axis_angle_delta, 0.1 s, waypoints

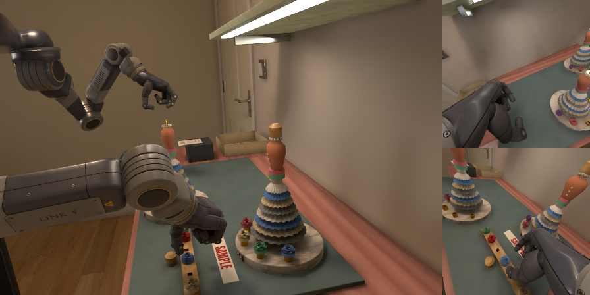R 442 -277 915, -18 29 -94, 84 54 0, 22, tips 15 21 124, 15 73 126, 6 43 74, -10 40 66, -21 39 60. L 409 234 1102, 0 -34 -94, -100 0 0, 22, tips 17 -21 107, 17 -72 108, 6 -44 74, -10 -40 66, -21 -39 60. Base. Camera 422 -805 1245, 16 95 -27, 98 -19 -7

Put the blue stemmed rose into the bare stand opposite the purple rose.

right position: -0.7 1.1 -3.1; rotation: 0.48 -0.88 0.03 0.4; gripper: 2.2; thumb: 0.0 -0.1 0.0; index: 0.0 0.0 0.0; middle: 0.0 0.0 -0.1; little: 0.0 0.0 0.0
left position: 0.0 0.1 0.0; rotation: 0.77 -0.09 -0.63 0.9; gripper: 2.3; thumb: 0.0 0.0 0.0; index: 0.0 0.0 0.0; middle: 0.0 0.0 0.0; ring: 0.0 0.0 0.0; little: 0.0 0.0 0.0
base: 0.1 0.0 0.0
